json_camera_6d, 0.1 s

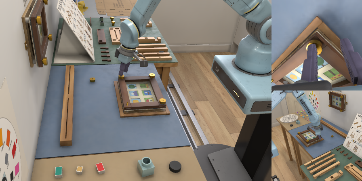R -58 -77 1134, -25 83 49, 41 -37 83, 34. Base. Camera 640, 6 -82 -56
{"arm": {"position": [-0.058, -0.077, 1.134], "rotation": [-0.878, -0.409, 0.248, 0.408, -0.371, 0.834], "gripper": 0.034}, "base": [0.000, 0.000, 0.000]}

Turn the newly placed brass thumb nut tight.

{"arm": {"position": [-0.062, -0.067, 1.126], "rotation": [-0.881, -0.402, 0.250, 0.407, -0.373, 0.833], "gripper": 0.034}, "base": [0.000, 0.000, 0.000]}
